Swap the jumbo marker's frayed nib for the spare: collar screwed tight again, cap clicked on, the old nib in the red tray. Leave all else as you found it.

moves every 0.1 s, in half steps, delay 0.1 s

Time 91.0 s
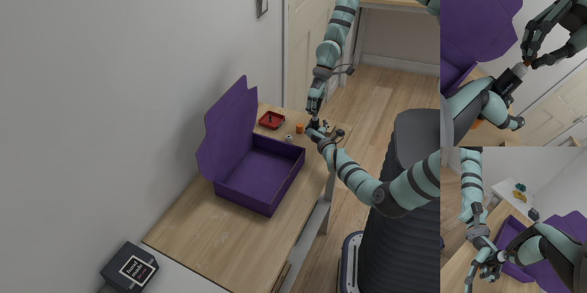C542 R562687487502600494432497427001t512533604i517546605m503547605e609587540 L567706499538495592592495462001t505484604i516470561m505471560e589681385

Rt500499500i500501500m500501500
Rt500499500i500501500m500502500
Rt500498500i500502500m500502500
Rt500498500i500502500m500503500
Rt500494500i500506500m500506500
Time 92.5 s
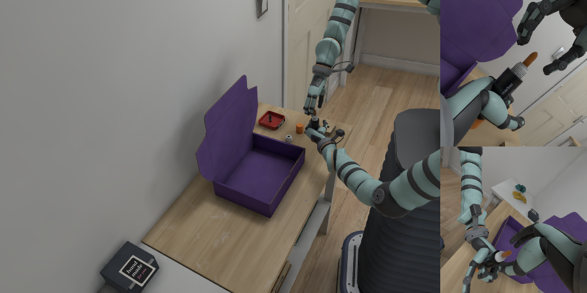C542 R562682488502600494433497426042t512512604i518566605m503567605e611583539 L567706499538495592592495462001t505484604i516470561m505471560e589681384

R470462521503502501500
R456494535e493514500
R449530545504500502500e484546509
R457558547
R468572542504498502500
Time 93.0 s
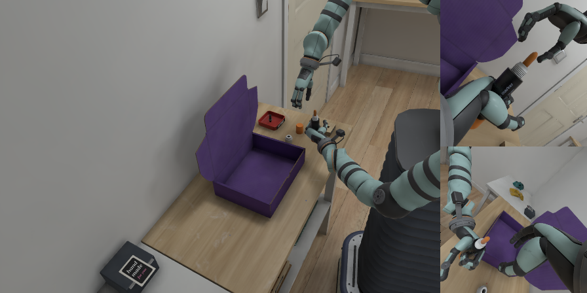C542 R551683497502600496432499427042t512512604i518566605m503567605e610585539 L567706499538495592592495462001t505484604i516470561m505471560e589681384

R480580534504498502500
R488584528504500502500
R491586526504500502500
R490586524502500503500
R490586521502500503500
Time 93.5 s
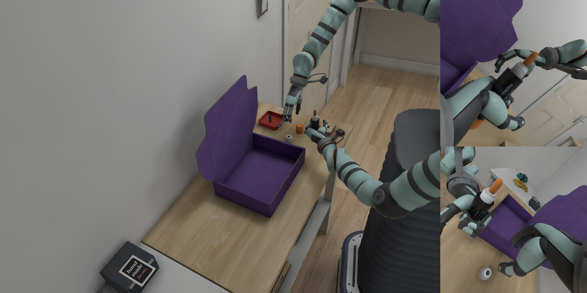C542 R546706506502600499433500426042t512512604i518566605m503567605e605606541 L567706499538496592592495462001t505484604i516470561m505471560e589681384

R494582519504502502500
R496564512
R497542507
R500520500
hold
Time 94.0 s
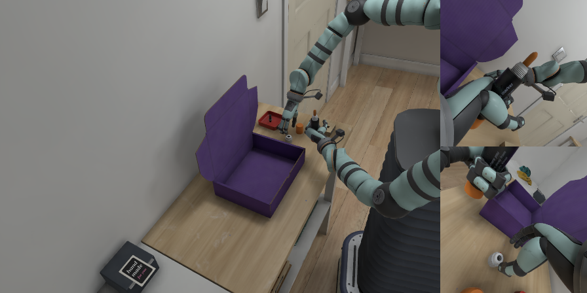C542 R544724511501600500433501426042t512512604i518566605m503567605e605625539 L567706499538496592592495462001t505484604i516470561m505471560e589681384

R501496497501500502500
hold
R502496499
hold
R502504499
R500520500
R500534500
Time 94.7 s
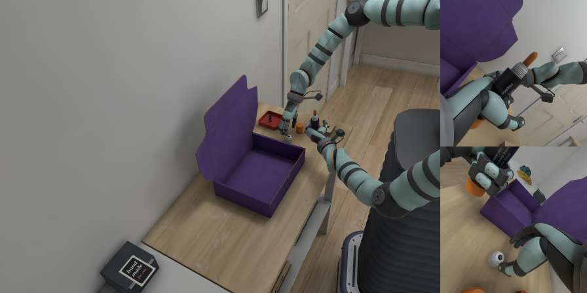C542 R544725511500600501433501426042t512512604i518566605m503567605e605627539 L567706499538495592592495462001t505484604i516470561m505471560e589681384

R500540500
R502536499
R503528498
R501518497
hold
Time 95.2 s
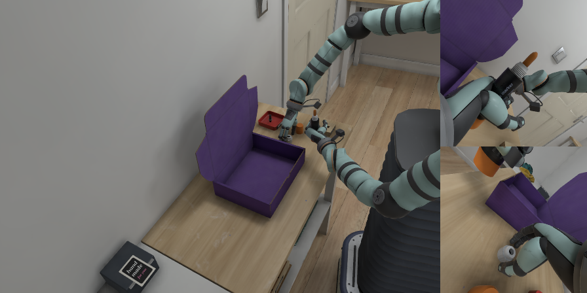C542 R544736511501600500433501426042t512512604i518566605m503567605e605637535 L567706499538495592592495462001t505484604i516470561m505471560e589681384

hold
R503496498
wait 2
Rt500505500i500495500m500495500
R501496497
Rt500505500i500495500m500495500
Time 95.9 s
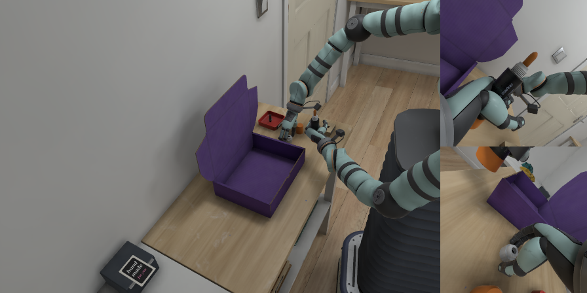C542 R543737511500600501432501426037t512514604i518564605m503564605e605638534 L567706499538495592592495462001t505484604i516470561m505471560e589681384

Rt500504500i500496500m500495500
Rt500504500i500496500m500495500
Rt500504500i500496500m500495500
Rt500504500i500496500m500495500
Rt500499500i500498500m500495500
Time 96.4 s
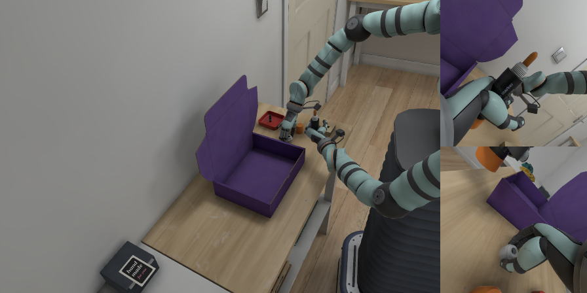C542 R543737511500600501433501426026t513519604i518558605m503558605e605638534 L567706499538495592592495462001t505484604i516470561m505471560e589681384

Rt500504499m500499499
Rt501511498i500496499m500499499
Rt502518495i499492497m501497498
Ri499491497m501495498
R502484496t501515496i499489497m500493498
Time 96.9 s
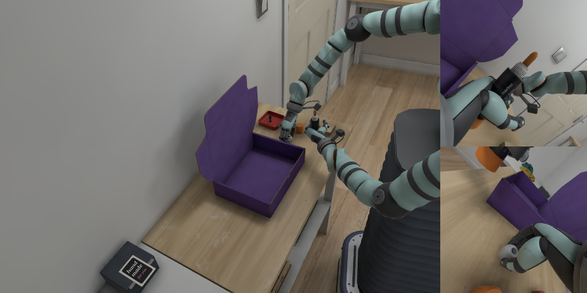C542 R543737511500600501433501426022t513522604i518557605m503557605e605638534 L567706499538495592592495462001t505484604i516470561m505471560e589681384

R502462496m500493498
R502440499500490500500
R502424496500474500500
R501412494499454498500
R503404493499430498500
